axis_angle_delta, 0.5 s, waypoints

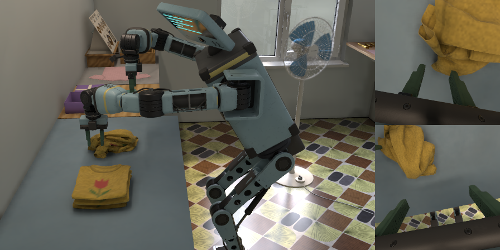R 497 -35 255, 0 0 -100, 0 -100 0, 110. L 656 138 67, 1 2 -100, -100 1 -1, 44. Base. Camera 349 1770 853, -5 -92 -40, -100 5 0

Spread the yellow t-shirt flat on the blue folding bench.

right position: 0.0 0.0 0.0
left position: 0.0 0.0 -3.5; rotation: 0.05 0.71 -0.71 0.7
